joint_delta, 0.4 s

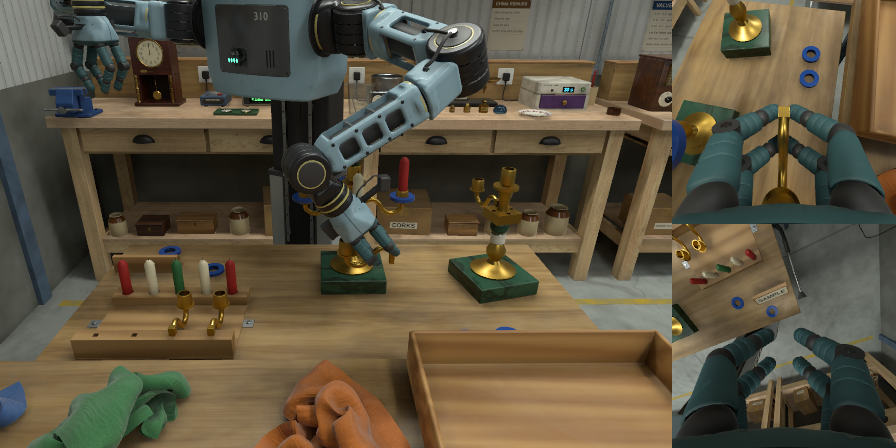R joints 94 70 -71 134 -73 105 -33, 333 -228 423, 0 0 -100, 15 -99 0, 19, tips 18 -18 131, 19 18 131, -19 18 131, -19 -17 131. L joints 76 68 -108 106 -106 101 84, 306 414 178, -46 44 -77, 74 67 -6, 5, tips 19 11 130, 19 -11 131, -19 -3 128, -19 3 127. Torso joints 810. Base. Camera 1000 696 574, -80 -44 -42, -48 88 1

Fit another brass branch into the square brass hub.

R500500500500499500500501t500500500i500500500m500500500r500500500 L484721529406655497531495t500477487i500534476m500525481r500478485 B500500500
